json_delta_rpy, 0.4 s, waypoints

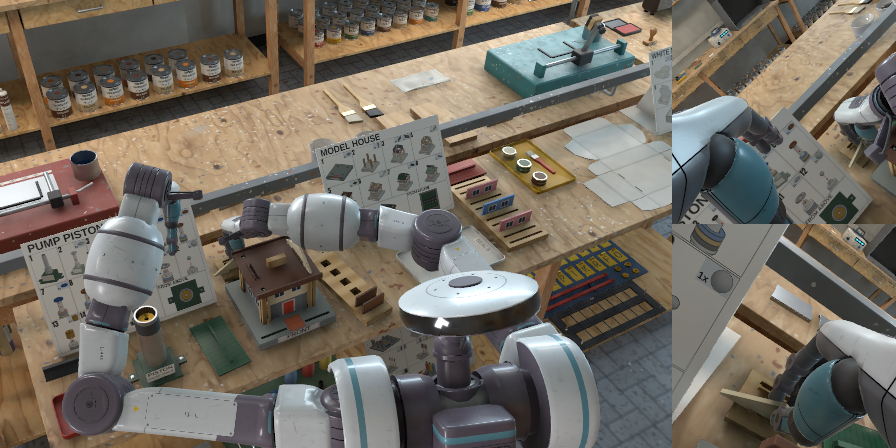R 798 394 59, 0 0 -100, 94 33 0, 1, tips 21 47 153, 34 68 155, 9 68 154. L 661 541 304, 0 0 -100, -100 0 0, 119, tips 22 14 152, 30 -130 154, 6 -130 154. Camera -663 388 1449, 74 -14 -66, -16 -99 3

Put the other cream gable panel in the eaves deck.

{"right": {"position": {"x": -24.6, "y": -6.0, "z": 157.1}, "rotation": {"roll": 0.5, "pitch": -0.5, "yaw": 14.1}, "grip": 0.00, "thumb": {"thumb_x": 1.0, "thumb_y": 11.4, "thumb_z": -3.4}, "index": {"index_x": -1.2, "index_y": -5.6, "index_z": -2.0}, "middle": {"middle_x": -0.6, "middle_y": -5.8, "middle_z": -2.9}}, "left": {"position": {"x": -0.1, "y": -0.1, "z": 0.1}}}
